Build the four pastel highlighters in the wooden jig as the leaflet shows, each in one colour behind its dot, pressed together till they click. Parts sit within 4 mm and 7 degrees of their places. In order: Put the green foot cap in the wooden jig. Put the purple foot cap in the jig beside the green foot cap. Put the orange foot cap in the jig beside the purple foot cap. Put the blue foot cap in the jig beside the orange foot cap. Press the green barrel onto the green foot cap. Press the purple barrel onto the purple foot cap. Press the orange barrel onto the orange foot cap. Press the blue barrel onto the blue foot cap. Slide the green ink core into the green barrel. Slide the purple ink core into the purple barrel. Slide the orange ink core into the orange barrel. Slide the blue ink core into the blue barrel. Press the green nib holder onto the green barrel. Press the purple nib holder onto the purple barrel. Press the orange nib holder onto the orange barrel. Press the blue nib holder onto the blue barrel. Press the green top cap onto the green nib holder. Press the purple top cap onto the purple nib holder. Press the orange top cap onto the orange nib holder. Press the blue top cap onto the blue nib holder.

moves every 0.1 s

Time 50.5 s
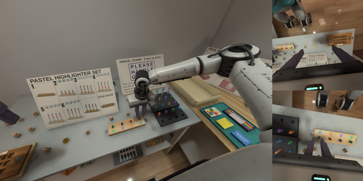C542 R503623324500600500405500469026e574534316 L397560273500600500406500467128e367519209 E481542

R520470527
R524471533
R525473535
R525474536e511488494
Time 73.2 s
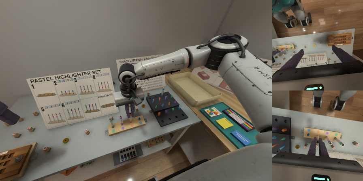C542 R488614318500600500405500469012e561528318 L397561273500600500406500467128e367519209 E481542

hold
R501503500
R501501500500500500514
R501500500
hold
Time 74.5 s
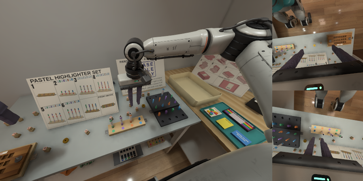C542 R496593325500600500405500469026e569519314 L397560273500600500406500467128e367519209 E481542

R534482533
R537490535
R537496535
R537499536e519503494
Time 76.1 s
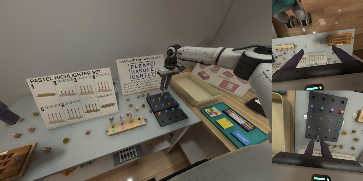C542 R546613372500600499405500469026e588534311 L397560273500600500406500467128e367519209 E481542

R499508500
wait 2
R500500500
R500500500500500500474
hold
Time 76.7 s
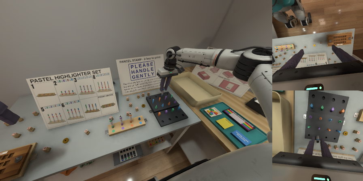C542 R546615372500600500405500469026e588535311 L397560273500600500406500467128e367519209 E481542

R500500500
hold
hold
hold
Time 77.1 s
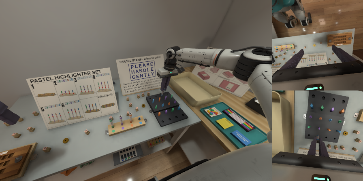C542 R546615372500600500405500469012e588535311 L397560273500600500406500467128e367519209 E481542

R500498500
R500486500
R500472500
R498460498
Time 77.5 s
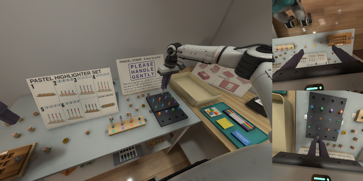C542 R546608372500600500405500469012e588533311 L397560273500600500406500467128e367519209 E481542

R494455493
R484462482
R475475472e502484496
R468488464
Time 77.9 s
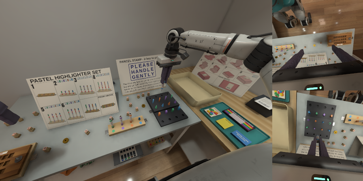C542 R539592365500600500405500469012e590525309 L397560273500600500406500467128e367519209 E481542

R465499460
R464506459
R463509460
R463511459
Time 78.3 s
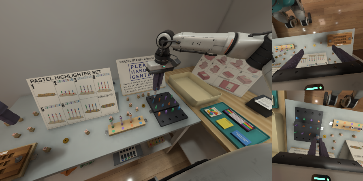C542 R523594347501600500405501469012e588524309 L397561273500600500406500467128e367519209 E481542

R464512459e485497506
R465513460e482497507
R466514462e480500508
R471514467e481500507
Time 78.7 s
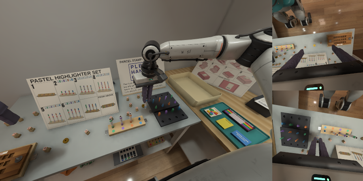C542 R508600329501600500405501469012e580523312 L397561273500600500406500467128e367519209 E481542

R477514474
R486515484
R494514493
R498508498
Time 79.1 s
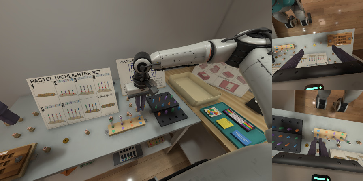C542 R501606321500600500405500469012e575525314 L397561273500600500406500467128e367519209 E481542

hold
R500500501
hold
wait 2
R500502500
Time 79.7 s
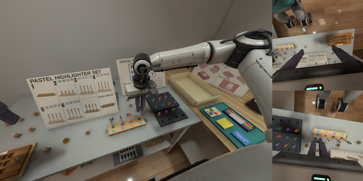C542 R501607321500600500405500469012e575525314 L397561273500600500406500467128e367519209 E481542

R501505500
R501509500
R500511500
R500511500
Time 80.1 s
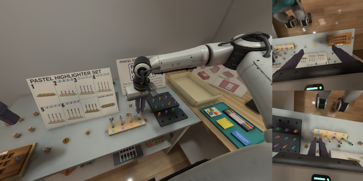C542 R501610321500600500405500469012e575527315 L397561273500600500406500467128e367519209 E481542

R500511500
R501512500
R501511500
R501511500
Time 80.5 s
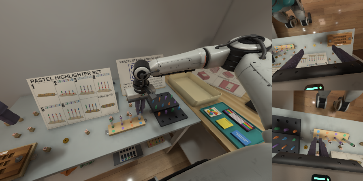C542 R501613322500600500405500469012e574528315 L397561273500600500406500467128e367519209 E481542

R500511500
hold
hold
hold
R501504500
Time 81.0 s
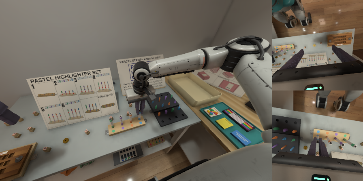C542 R501614322500600500405500469012e574529316 L397561273500600500406500467128e367519209 E481542

R501501500500500500514
R501500500
hold
hold
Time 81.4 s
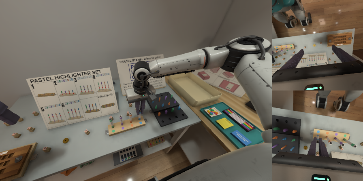C542 R501614322500600500405500469018e574529315 L397561273500600500406500467128e367519209 E481542

hold
hold
R500498500
R500487500
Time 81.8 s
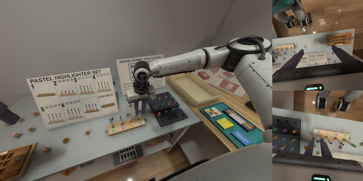C542 R501613321500600500405500469026e574529315 L397560273500600500406500467128e367519209 E481542

R502474501
R507465505
R514462510e514484492
R524471517e521488490
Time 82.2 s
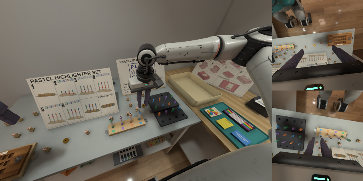C542 R506598325500600500405500469026e579523313 L397561273500600500406500467128e367519209 E481542

R532483524e526496489
R538496527
R541506529
R541513529
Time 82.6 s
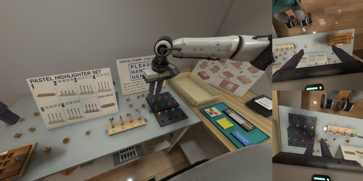C542 R523597337500600499405499469026e591524308 L397561273500600500406500467128e367519209 E481542

R540516529
R540518529
R540520528e515510492
R539521528e512508493
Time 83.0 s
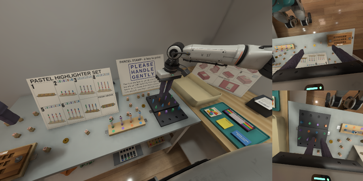C542 R541605350500600499405499469026e599530304 L397561273500600500406500467128e367519209 E481542

R539521527e509509495
R538520527e506509497
R536520526e503509499
R529519521e501507500
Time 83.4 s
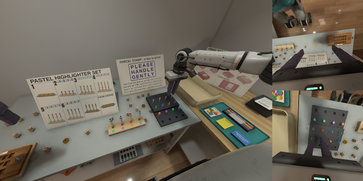C542 R557615361500600499405499469026e602534303 L397561273500600500406500467128e367519209 E481542

R522517516
R512515509
R503514503
R500508500
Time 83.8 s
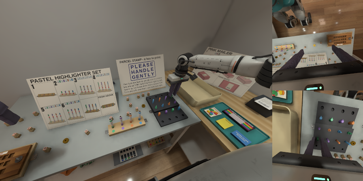C542 R561621365500600499405500469026e601536303 L397561273500600500406500467128e367519209 E481542

R500502500
hold
hold
R500500500500500500474
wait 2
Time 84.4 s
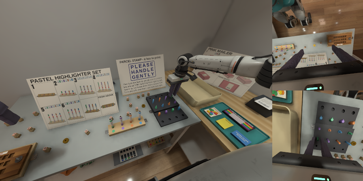C542 R562621365500600500405500469022e601537303 L397561273500600500406500467128e367519209 E481542

hold
hold
hold
R500493500
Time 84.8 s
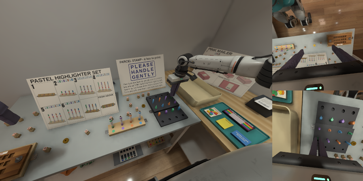C542 R562621365500600500405500469006e601537303 L397561273500600500406500467128e367519209 E481542

R500479500
R499464500
R497454499
R491451495
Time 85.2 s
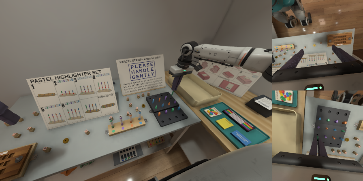C542 R560604364500600500405500469006e602532302 L397561273500600500406500467128e367519209 E481542

R481454490
R471462484e493484502
R461472478e490485504
R456482475e487487506
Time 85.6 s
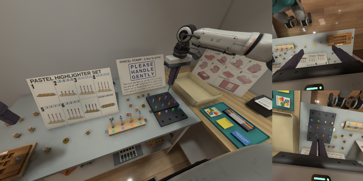C542 R546588356500600500405500469006e600525303 L397561273500600500406500467128e367519209 E481542

R454488474e484489508
R453492474e482491509
R452495474e478492511
R452498473e476492511
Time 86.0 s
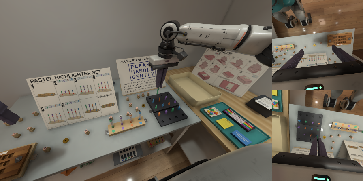C542 R525585344501600500405501469006e591521307 L397560273500600500406500467128e367519209 E481542

R452499473e474493511
R452499473e471493511
R452501473e468493510
R452502473e465493509
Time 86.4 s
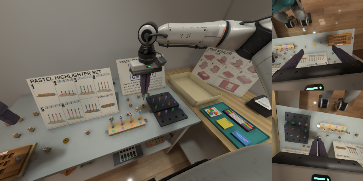C542 R504586332501600500405501469006e578517311 L397561273500600500406500467128e367519209 E481542

R452502474e463493507
R452502473
R452503473
R453504474
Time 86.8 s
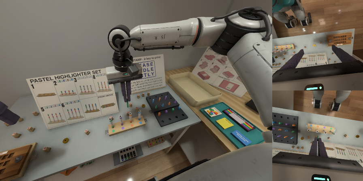C542 R483587320501600500405501469006e559515314 L397560273500600500406500467128e367519209 E481542

R453505474
R457507476e460499497
R463508479e465500495
R474509486e476502496
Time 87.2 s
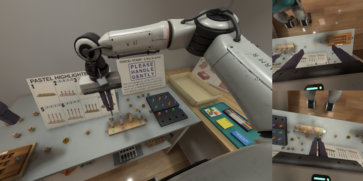C542 R465590310501600500405501469006e541515313 L397561273500600500406500467128e367519209 E481542

R487512493
R496511498
hold
hold
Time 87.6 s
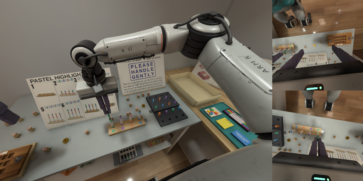C542 R463593309500600500405500469006e537516313 L397560273500600500406500467128e367519209 E481542

hold
hold
R500502500
R500505500
R500508500
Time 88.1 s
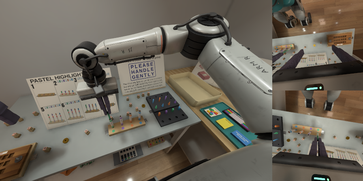C542 R463595309500600500405500469006e537517313 L397560273500600500406500467128e367519209 E481542

R500512500
R500517500
R500520499
R500520500
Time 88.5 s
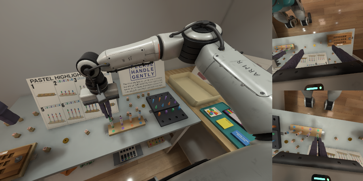C542 R463602309500600500405500469006e536520314 L397560273500600500406500467128e367519209 E481542

R501518500
R500513500
R500509500
hold
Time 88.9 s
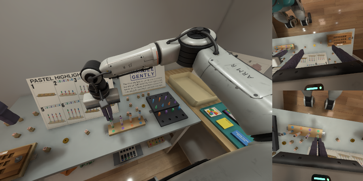C542 R463608309500600500405500469006e536524314 L397560273500600500406500467128e367519209 E481542

hold
R500500500
hold
R500500500500500500520
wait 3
